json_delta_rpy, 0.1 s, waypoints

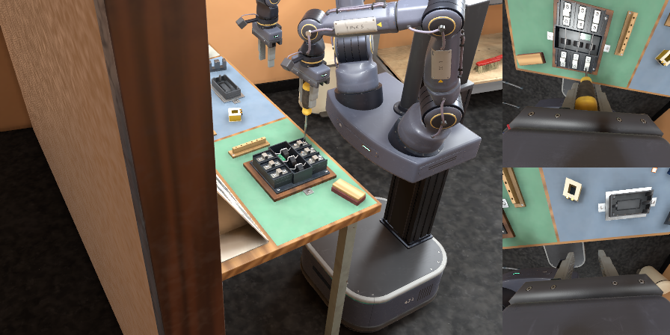R 339 -290 1028, 0 0 -100, 0 -100 0, 45. L 383 16 1061, 0 0 -100, 12 -99 0, 29. Base. Camera 1146 1092 1915, -36 -67 -64, -88 48 0

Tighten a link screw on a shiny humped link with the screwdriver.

{"right": {"position": {"x": -0.1, "y": -0.4, "z": -0.3}, "rotation": {"roll": 0.0, "pitch": -0.1, "yaw": -0.4}}, "left": {"position": {"x": 0.6, "y": 1.2, "z": -2.6}, "rotation": {"roll": -0.1, "pitch": 0.1, "yaw": -38.3}, "grip": 0.00}, "base": {"forward": -0.1, "left": 0.4, "turn_left": 0.0}}
